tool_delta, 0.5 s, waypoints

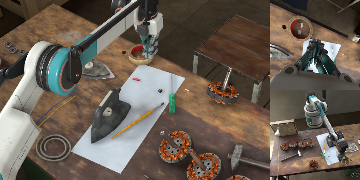R -22 1023 1184, 2 100 3, 85 0 -52, 1. Camera 1102, -5 71 70, 100 8 0

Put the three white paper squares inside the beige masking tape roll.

R531438516503517500499
